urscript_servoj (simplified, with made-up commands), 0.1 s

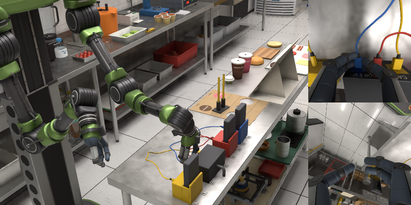R joints -10 8 128 -38 -96 -128, 539 -219 221, 31 0 -95, -55 82 -18, 20, tips 0 -19 129, 12 18 131, -12 18 131. L joints -14 37 58 -35 -98 -87, 667 129 49, -2 -8 -100, 11 99 -8, 11, tips 0 13 144, 12 -13 146, -12 -17 147. Torso joints 705. Base. Camera 1276 -904 965, -53 71 -47, 82 56 -7
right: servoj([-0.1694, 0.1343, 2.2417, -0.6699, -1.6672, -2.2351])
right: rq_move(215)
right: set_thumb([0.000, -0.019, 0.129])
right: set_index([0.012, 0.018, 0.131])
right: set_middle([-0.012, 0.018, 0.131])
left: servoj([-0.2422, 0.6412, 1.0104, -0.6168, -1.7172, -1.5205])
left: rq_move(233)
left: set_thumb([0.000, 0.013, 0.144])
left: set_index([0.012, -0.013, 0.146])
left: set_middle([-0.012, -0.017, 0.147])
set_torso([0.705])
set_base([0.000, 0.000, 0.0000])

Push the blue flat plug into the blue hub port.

right: rq_move(214)
left: servoj([-0.2417, 0.6401, 1.0405, -0.6210, -1.7371, -1.5365])
left: rq_move(200)
left: set_thumb([0.000, 0.024, 0.146])
left: set_index([0.012, -0.022, 0.147])
left: set_middle([-0.012, -0.020, 0.147])
set_base([0.000, 0.000, -0.0002])
